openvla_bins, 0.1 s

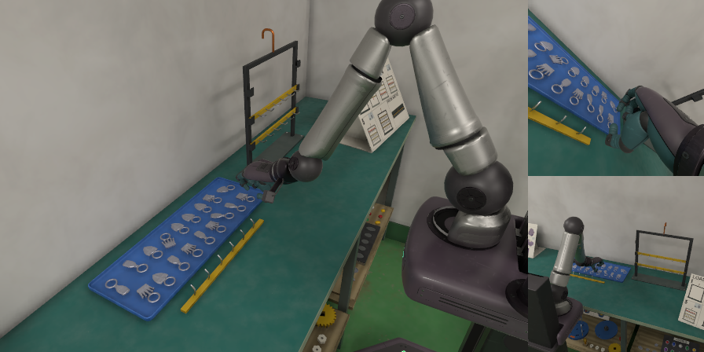R -29 49 1024, -11 59 80, -81 -52 27, 14, tips 17 26 107, 17 68 108, 6 43 74, -10 40 66, -22 39 59. Base. Camera 1496, -1 -84 -54

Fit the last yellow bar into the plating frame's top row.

119 144 118 128 133 118 40 128 128 128 128 128 128 128 128 128 128 128 128 128 128 128 128 128 128
